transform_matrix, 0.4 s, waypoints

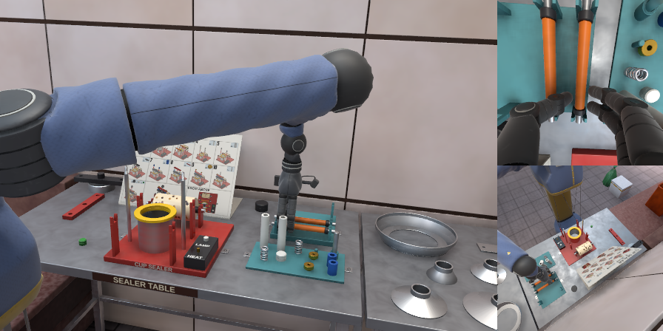R 787 -568 55, 0 0 -100, -100 0 0, 26, tips 0 -25 176, 15 24 178, -15 24 178. Base. Camera -452 -700 659, 93 20 -32, 22 -97 4
matrix: 0.002 -1.000 -0.002 0.787 -1.000 -0.002 0.003 -0.568 -0.003 0.002 -1.000 0.055; gripper: 0.026; thumb: 0.000 -0.025 0.176; index: 0.015 0.024 0.178; middle: -0.015 0.024 0.178
base: 0.000 0.000 0.000

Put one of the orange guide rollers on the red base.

matrix: 0.002 -1.000 0.000 0.787 -1.000 -0.002 0.004 -0.568 -0.004 0.000 -1.000 0.055; gripper: 0.017; thumb: 0.000 -0.020 0.176; index: 0.015 0.019 0.178; middle: -0.015 0.019 0.178
